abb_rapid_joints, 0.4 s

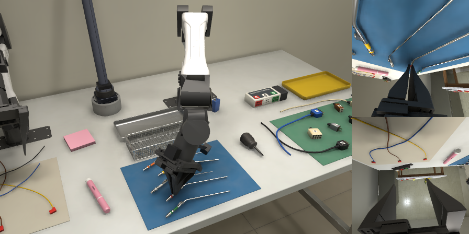R joints 0 -57 152 30 88 -9, 284 -303 111, 82 2 -57, -10 99 -11, 75. L joints 25 31 92 29 67 -37, 473 56 15, 22 -54 -81, 93 37 0, 4. Camera 991 -174 615, -76 34 -56, 41 91 0
T_ROB_R: MoveAbsJ [-0.2,-56.7,151.6,29.9,88.5,-8.7], vmax, fine, tool0;
T_ROB_R: g_MoveTo 75.0;
T_ROB_L: MoveAbsJ [25.4,31.4,91.8,28.7,66.7,-36.7], vmax, fine, tool0;
T_ROB_L: g_MoveTo 4.2;

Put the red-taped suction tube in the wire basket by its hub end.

T_ROB_L: MoveAbsJ [25.5,31.2,90.2,31.7,67.1,-36.7], vmax, fine, tool0;
T_ROB_L: g_MoveTo 0.0;
